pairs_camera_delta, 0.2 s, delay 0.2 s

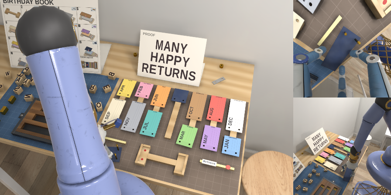R -162 184 973, 7 62 78, -7 79 -61, 62, tips 0 -54 147, 27 16 147, -28 16 146. Base. Camera 896, -7 -62 -78

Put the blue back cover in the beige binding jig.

position x=+3 y=+6 z=-3 rotation rx=-0.3 ry=+1.4 rz=+1.5 grip=+1 thumb thumb_x=+0 thumb_y=-1 thumb_z=+0 index index_x=+0 index_y=+0 index_z=+0 middle middle_x=+0 middle_y=+1 middle_z=+0 | base forward=+0 left=+0 turn_left=+0.0
